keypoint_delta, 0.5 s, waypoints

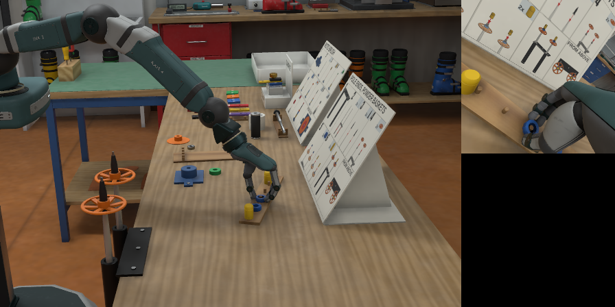R 63 606 1417, 0 100 0, 94 0 -34, 22, tips 15 27 125, 24 63 126, 6 64 126. Base. Camera 631, -1 33 94, 100 2 0

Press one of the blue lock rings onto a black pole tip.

R496475495514500494482500506t501518494i498492498m499492496 B500500500
